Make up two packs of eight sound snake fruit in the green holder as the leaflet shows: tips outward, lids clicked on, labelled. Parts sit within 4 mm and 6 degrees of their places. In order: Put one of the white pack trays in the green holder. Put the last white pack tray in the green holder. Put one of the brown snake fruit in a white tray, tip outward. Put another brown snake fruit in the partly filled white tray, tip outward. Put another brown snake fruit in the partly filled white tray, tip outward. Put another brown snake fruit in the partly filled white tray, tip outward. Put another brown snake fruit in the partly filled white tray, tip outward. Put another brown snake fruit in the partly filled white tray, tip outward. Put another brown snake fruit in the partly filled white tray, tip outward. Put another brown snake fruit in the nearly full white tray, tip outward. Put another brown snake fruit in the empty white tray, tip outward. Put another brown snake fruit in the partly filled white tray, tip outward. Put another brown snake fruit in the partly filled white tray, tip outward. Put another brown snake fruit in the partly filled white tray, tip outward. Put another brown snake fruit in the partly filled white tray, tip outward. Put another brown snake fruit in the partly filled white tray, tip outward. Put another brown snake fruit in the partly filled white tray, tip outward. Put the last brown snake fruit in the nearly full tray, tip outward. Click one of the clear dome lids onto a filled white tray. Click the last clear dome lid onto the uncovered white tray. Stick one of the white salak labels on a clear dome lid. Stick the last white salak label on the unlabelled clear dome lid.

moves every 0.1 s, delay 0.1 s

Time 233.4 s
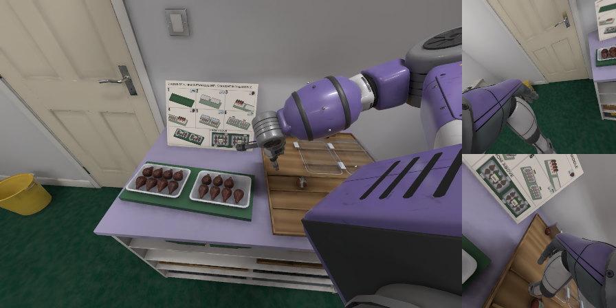C543 R546604354539592493512503599025t515519625i515575626m506543574r490540566e588520317 L369546217500600501556501417096t515512623i521394624m504394625r487393622e402559162 E466542

R519502523501482492500
R516502524501483492500
R514502527502483492500
R512503528502482492500
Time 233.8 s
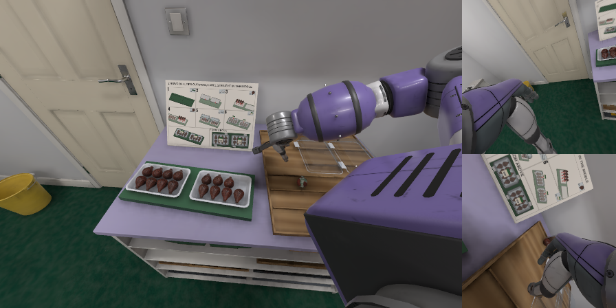C543 R554604365550587505486502599025t515519625i515575626m506543574r490540566e594523313 L369545217500600501556501417096t515512623i521394624m504394625r487393622e401559162 E466542

R510504528503482492500
R507504527503482493500
R506504528503482493500
R504503529504483494500
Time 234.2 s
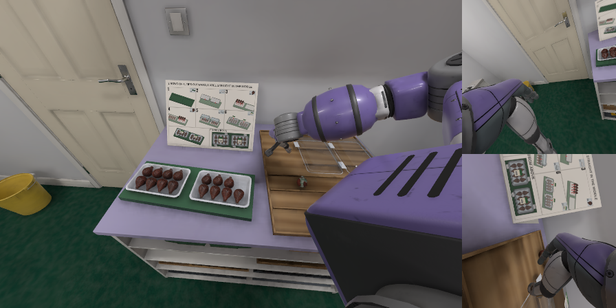C543 R558605378556580522460502592025t515519625i515575626m506543574r490540566e595524312 L369545217500600501556501417096t515512623i521394624m504394625r487393622e401559162 E466542

R503504529505483494500
R501504528505482494500
R500504528505482494500
R500504528506483494500
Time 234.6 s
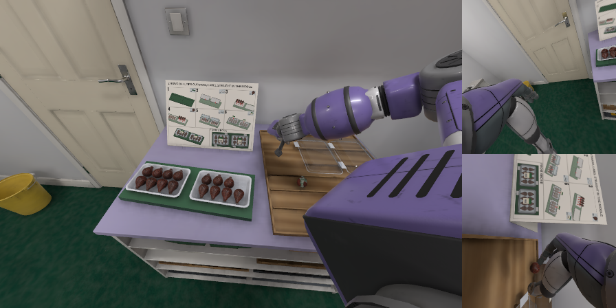C543 R558606391555572542438501579025t515519625i515575626m506543574r490540566e593524314 L369546217500600501556501417096t515512623i521394624m504394625r487393622e401559162 E466542

R499504529506483495500
R498504526506485497500
R498502520505488498500
R499502511503493498500
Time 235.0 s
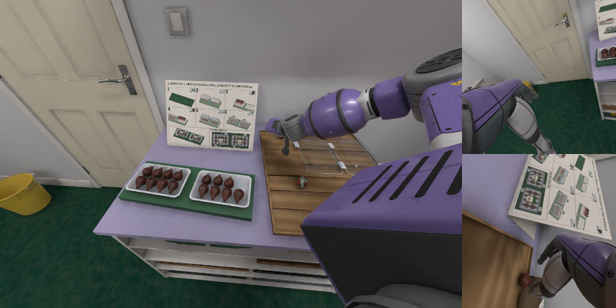C543 R558608402548565558423500564025t515519625i515575626m506543574r490540566e591526316 L369546217500600501556501417096t515512623i521394624m504394625r487393622e402559161 E466542

R499501504501497499500
R500500501
hold
hold
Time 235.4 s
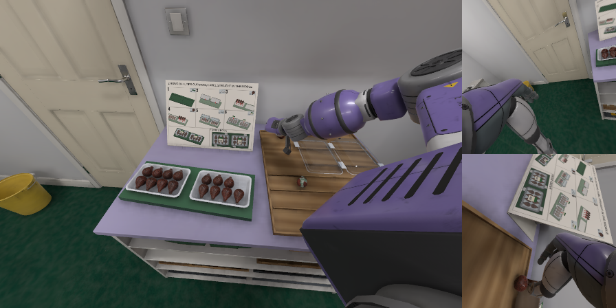C543 R558608404547564560421500562025t515519625i515575626m506543574r490540566e590527316 L369546217500600501556501417096t515512623i521394624m504394625r487393622e402559162 E466542

R505507507t500498500i500502500
R510515514500499500500
R514521518
R515521519
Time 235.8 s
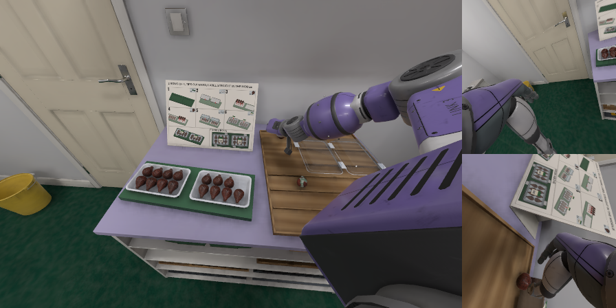C543 R562613408547564561421501561028t515517625i515577626m506543574r490540566e587530319 L369546217500600501556501417096t515512623i521394624m504394625r487393622e402559162 E466542

R513517516
R510513512
R507510510
R506508508
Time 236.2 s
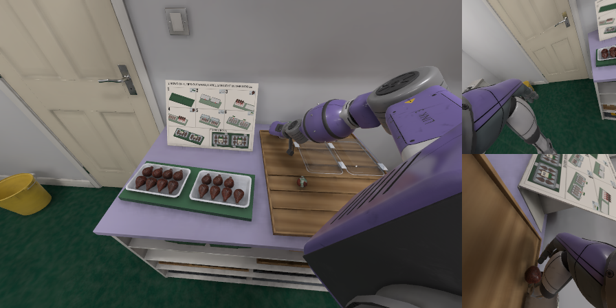C543 R566619414547564561421500561028t515517625i515577626m506543574r490540566e584536321 L369545217500600501556501417096t515512623i521394624m504394625r487393622e402559162 E466542

R503505505
hold
hold
hold
Rt500504500i500496500
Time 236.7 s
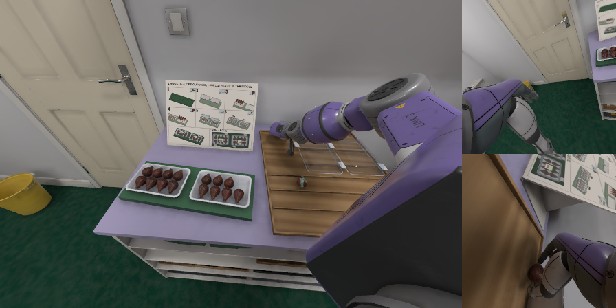C543 R567621416547564561421500561028t515517625i515577626m506543574r490540566e583538321 L369546217500600501556501417096t515512623i521394624m504394625r487393622e402559162 E466542

Rt500506500i500494500
Ri500494500
Rt500505500i500494500
Rt500504500i500494500
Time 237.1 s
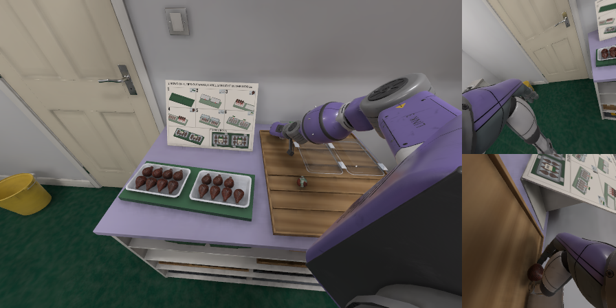C543 R567621416547564561421500561020t515522625i515571626m506543574r490540566e583538321 L369546217500600501556501417096t515512623i521394624m504394625r487393622e402559162 E466542

Rt500501500i500498500
Rt501505499i501494499m500500499r500500499
Rt501509498i501490497m500500497r500500497
R500499499t501512497i501488497
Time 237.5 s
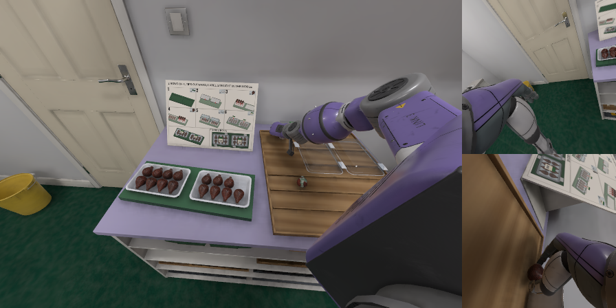C543 R567621416547564561421500561018t515523625i515569626m506543573r490540565e583538321 L369546217500600501556501417096t515512623i521394624m504394625r487393622e402559162 E466542

R497496495m500500497r500500497
R493490491t501513497i502488497m500500497r500500497
R489483485m500500497r500500497
R485478479m500500497r500500497
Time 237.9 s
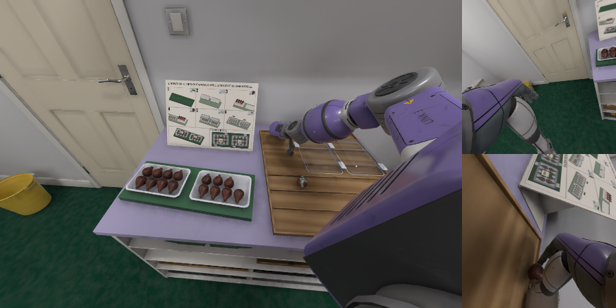C543 R564617412547564561421500561016t515524624i516568625m506544569r490540561e586533320 L369546217500600501556501417096t515512623i521394624m504394625r487393622e402559161 E466542

R481474475
R481470474i501488497m500500497r500501497
R485464480
R491464486m500500497r500501498
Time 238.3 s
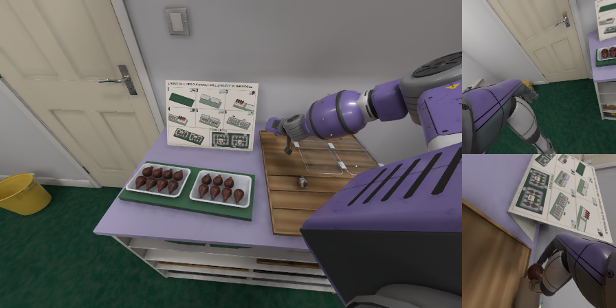C543 R557604402547564561421500561016t515524624i515568625m506544566r490541558e593525314 L369546217500600501556501417096t515512623i521394624m504394625r487393622e402559162 E466542

R500484487
R506507485m500501498r500501499
R509521486
R507521490500501500500
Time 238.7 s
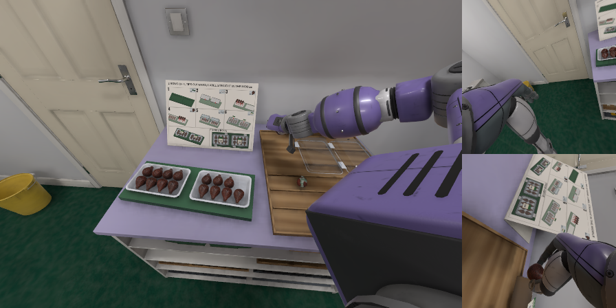C543 R558603396547564561421500561017t515524624i515568625m506544563r490542556e598527310 L369546217500600501556501417096t515512623i521394624m504394625r487393622e401559162 E466542

R503513495m500501499r500501499
R501504498
hold
R500500500
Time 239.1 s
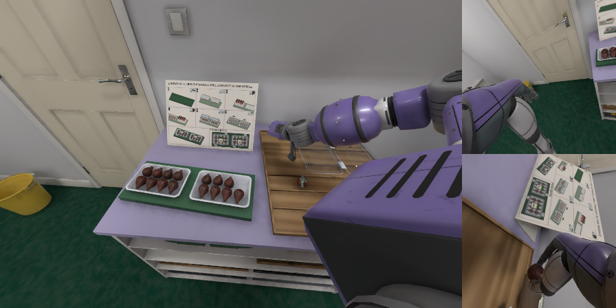C543 R559607394547564560421500562017t515524624i515568625m506545562r490543556e598528310 L369546217500600501556501417096t515512623i521394624m504394625r487393622e402559162 E466542

hold
hold
R500509500
R500519500
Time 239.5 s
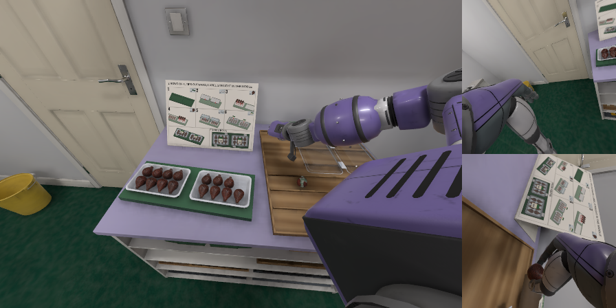C543 R559608395547564560421500562017t515524624i515568625m506545562r490543556e597528311 L369545217500600501556501417096t515512623i521394624m504394625r487393622e401559162 E466542

R500524500
R499522500
R499517499
R499513499
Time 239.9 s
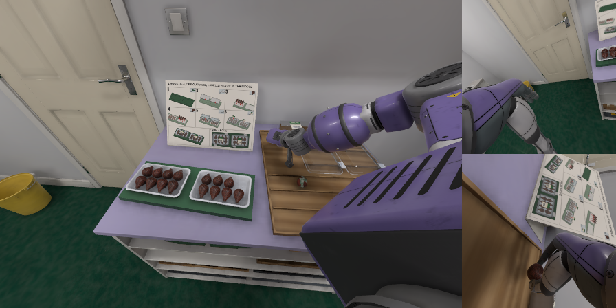C543 R559617394547564560421500562017t515524624i515568625m506545562r490543556e593531315 L369546217500600501556501417096t515512623i521394624m504394625r487393622e402559161 E466542

R500510500
R500509500
R500505500
hold
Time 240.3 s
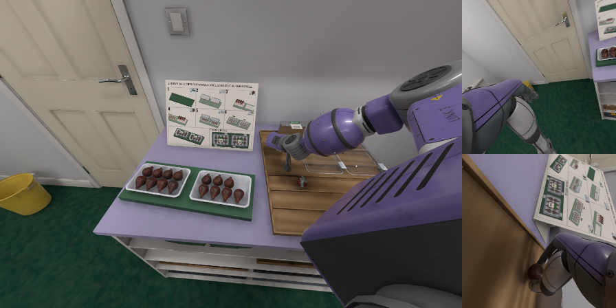C543 R558621394547564560421500562017t515524624i515568625m506545562r490543556e591532317 L369546217500600501556501417096t515512623i521394624m504394625r487393622e402559161 E466542

hold
Rt500509498i501491498
Rt500503500i500497500
Rt500499500i500501500
Rt500499500i500501500
Rt500498500i500502500
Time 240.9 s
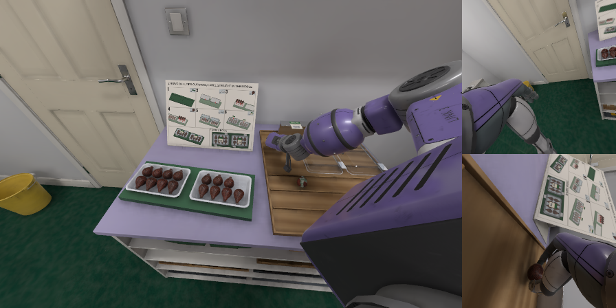C543 R558621394547564560421500562020t515522624i515570626m506545562r490543556e591532317 L369546217500600501556501417096t515512623i521394624m504394625r487393622e402559162 E466542

Rt500498500i500502500
Rt500498500i500502500
Ri500502500m500500501r500500501
Rm500499505r500498505
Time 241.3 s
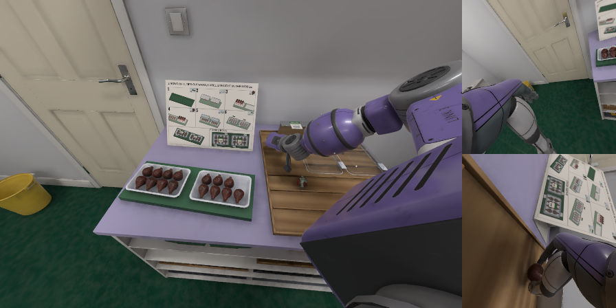C543 R558621394547564560421500562023t515520624i515572626m506545563r490543556e591532317 L369546217500600501556501417096t515512623i521394624m504394625r487393622e402559162 E466542

Rm500499506r500497506
Ri500501500m500500506r500498507
R498497497m500500506r500499505
R496491494m500499505r500500504
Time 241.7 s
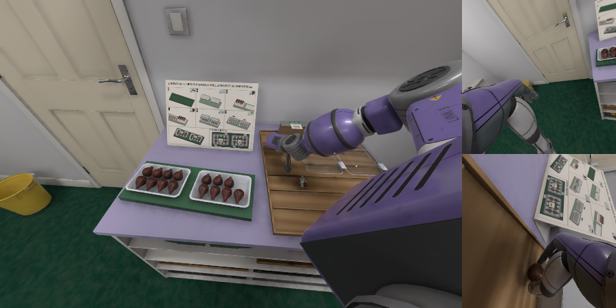C543 R558620394547564560421500561024t515520624i515574626m506545570r490540563e591532316 L369546217500600501556501417096t515512623i521394624m504394625r487393622e402559161 E466542

R497482495m500500502
R499475498m500500502
R500473499498502501500
R501474499496505503500
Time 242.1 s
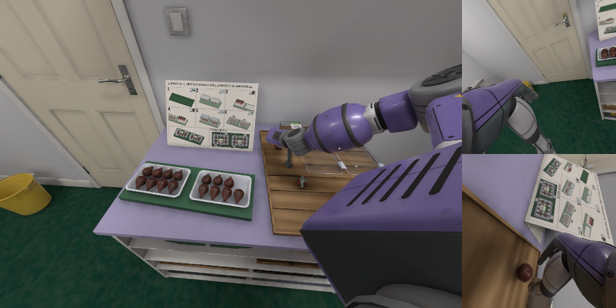C543 R557611393548565559422500562024t515520624i515574626m506544573r490540566e596529312 L369546217500600501556501417096t515512623i521394624m504394625r487393622e401559162 E466542

R503481499493509505500
R506489499491511507500
R506493499490513509500
R506494499490514509500
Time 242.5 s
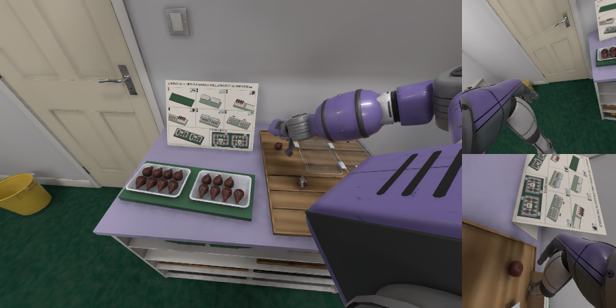C543 R559605391548576544432501573024t515520624i515574626m506544574r490540566e598526310 L369546217500600501556501417096t515512623i521394624m504394625r487393622e402559162 E466542

R507494499490513509500
R507494499491513510500e499490499
R507493500491513511500
R507494501492513510500
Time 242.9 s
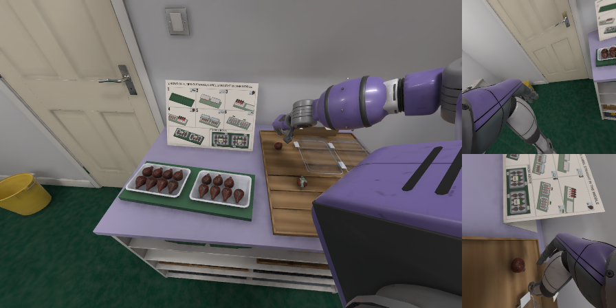C543 R562603390542587524447503585024t515520624i515574626m506544574r490540566e598522310 L369545217500600501556501417096t515512623i521394624m504394625r487393622e401559162 E466542

R506497504492513511500
R503499506493513511500
R500501508494513512500
R498502509494513512500
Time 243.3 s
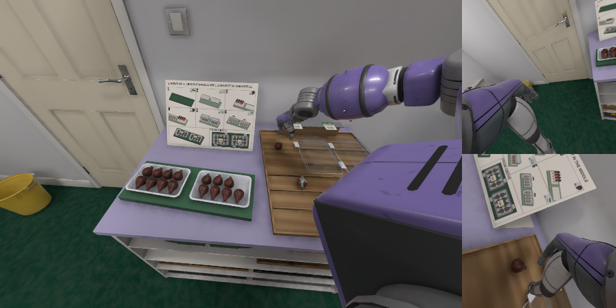C543 R563603392530595507464504593024t515520624i515574626m506544574r490540566e595520311 L369545217500600501556501417096t515512623i521394624m504394625r487393622e402559162 E466542

R498503509495513512500
R498503508496513512500
R498504507496513513500
R498503507497512513500
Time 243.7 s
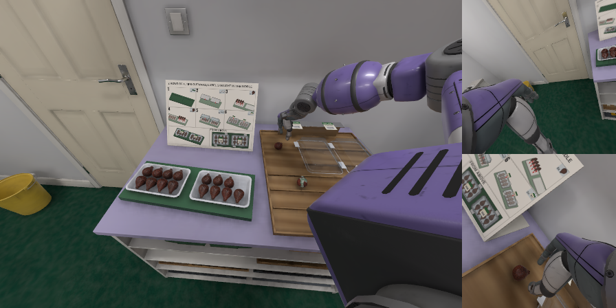C543 R561604395512599496481506598024t515520624i515574626m506544574r490540566e592520314 L369545217500600501556501417096t515512623i521394624m504394625r487393622e401559162 E466542

R499503505498510510500
R499502503499507506500
R499501502499503503500
hold
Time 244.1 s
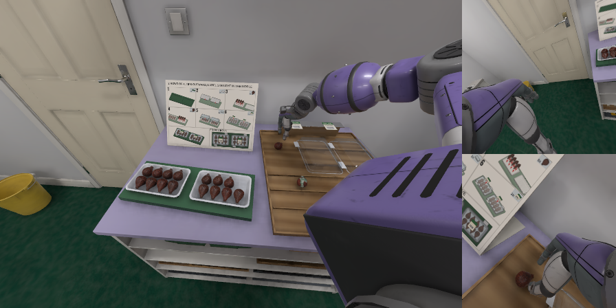C543 R560605396501600493491507599024t515520624i515574626m506544574r490540566e591521315 L369545217500600501556501417096t515512623i521394624m504394625r487393622e401559161 E466542

R500500500500500500500
hold
hold
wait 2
R500510499500503500500t500496500i500504500
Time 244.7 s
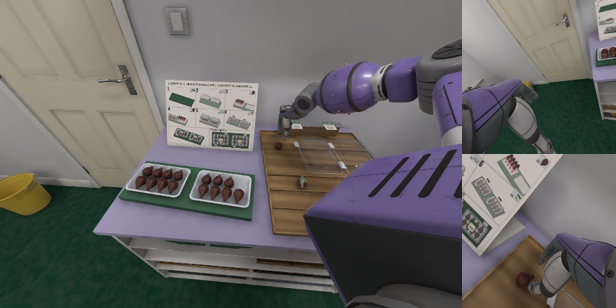C543 R560605396501600493491507599024t515520624i515574626m506544574r490540566e591521315 L369545217500600501556501417096t515512623i521394624m504394625r487393622e402559162 E466542

R500519499500506500500
R500524499500507500500
R499522500500507500500
R500519499500505500500
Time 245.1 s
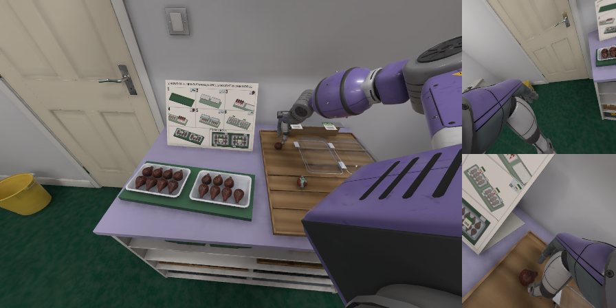C543 R560613396500600493499507600029t515517624i515578626m506544574r490540566e587523318 L369545217500600501556501417096t515512623i521394624m504394625r487393622e402559161 E466542

R500515499
R500512500
R500510501
R500506500
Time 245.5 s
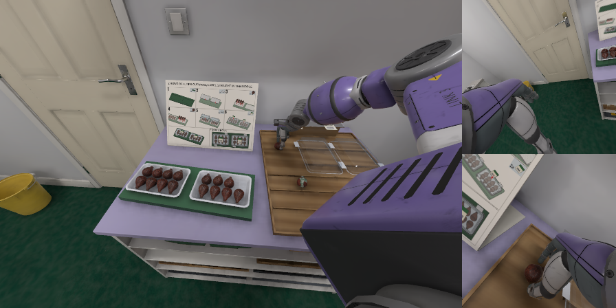C543 R560619396500600493502507600029t515516624i515578626m506544574r490540566e584525320 L369545217500600501556501417096t515512623i521394624m504394625r487393622e401559162 E466542

hold
hold
hold
R500501500t500506500i500494500
hold
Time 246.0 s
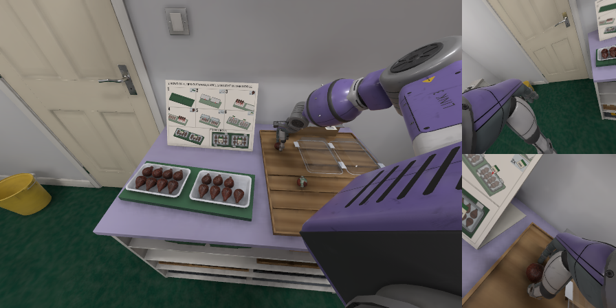C543 R560620396500600493502507600029t515516624i515578626m506544574r490540566e584525320 L369545217500600501556501417096t515512623i521394624m504394625r487393622e401559162 E466542

Rt500506500i500494500
Rt500504500i500494500
Rt500501500i500497500
Rt501505499i501494499m500500499
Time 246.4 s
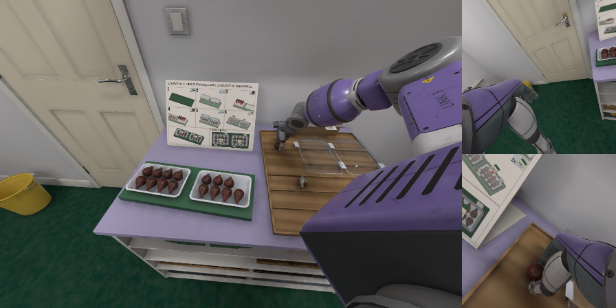C543 R560620396500600493502507600021t515522625i515572626m506544574r490540566e584525320 L369545217500600501556501417096t515512623i521394624m504394625r487393622e401559162 E466542

Rt501509498i501490497m500500497r500500497
Rt501512497i501488497
R500496500m500500497r500500497
R500490500t500512498i501489498m500500497r500500497
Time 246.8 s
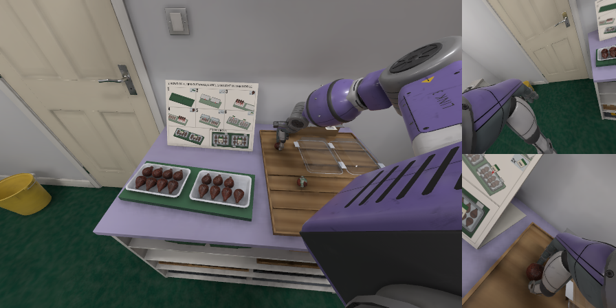C543 R560620396500600493502507600019t515523624i515570625m507544571r490540563e584525320 L369545217500600501556501417096t515512623i521394624m504394625r487393622e401559161 E466542

R500482500m500500497
R500474500m500500497r500500497
R497470496500499500500
R491469490500497500500m500500497r500501497
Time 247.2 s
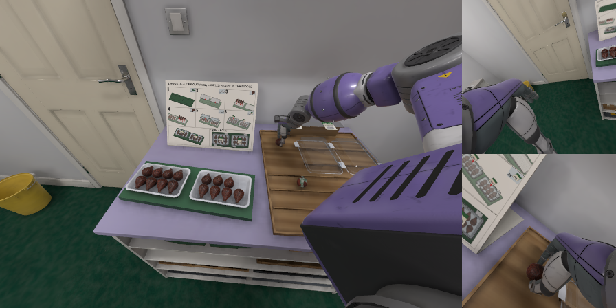C543 R560611396500600493502507600019t515523624i515570625m507544567r490540560e589521317 L369545217500600501556501417096t515512623i521394624m504394625r487393622e401559161 E466542

R482475480500493500500
R474485469500490500500i502488497m500500497r500501498
R469493462499488500500
R467496461499487500500m500501498r500501499
